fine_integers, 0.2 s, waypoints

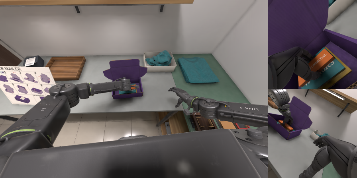R 356 -284 142, 22 22 -95, 95 17 26, 81, tips 13 -15 100, 18 93 101, 4 94 103, -11 95 100, -24 92 83. L 535 2 44, 0 0 -100, -100 -1 0, 36, tips 13 -14 105, 17 -63 105, 3 -63 105, -10 -63 102, -23 -60 92. Base. Head -6 57. Camera 122 -9 661, 53 -5 -84, -10 -100 0
35641,-28368,14226,19471,23738,4843,8060,1312,-1518,10047,1751,9344,10110,364,9395,10276,-1078,9489,9996,-2394,9169,8250,53493,151,4372,-22270,22152,-37,3575,1271,-1447,10459,1740,-6289,10536,321,-6274,10495,-1032,-6283,10200,-2299,-5958,9181,0,0,0,-982,10015

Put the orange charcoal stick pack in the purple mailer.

35652,-28392,14220,19466,23734,4834,8060,1300,-1560,10029,1755,9326,10117,368,9413,10272,-1066,9406,9977,-2339,9128,8335,53488,138,4386,-22273,22151,-40,2100,1271,-1647,10459,1740,-6189,10536,321,-6174,10495,-1023,-6162,10178,-2284,-6010,9179,2,-10,0,-981,10013
